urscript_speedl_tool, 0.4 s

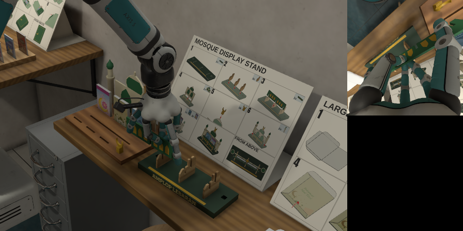R -3 694 958, 7 99 8, 70 -11 71, 2, tips 0 -7 145, 89 -29 145, 6 8 146, -6 7 147, -89 -29 145. Base. Camera 811, 2 54 84, 100 -4 0

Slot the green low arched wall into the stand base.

speedl(in_tool([-0.204, 0.025, -0.001, 0.03, 0.03, -0.04]), a=5)
rq_move(247)
set_thumb([0.000, 0.000, 0.000])
set_index([0.000, 0.000, 0.000])
set_middle([0.000, 0.000, 0.000])
set_ring([0.000, 0.003, 0.000])
set_little([0.000, 0.000, 0.000])
set_base([0.000, 0.000, 0.000])
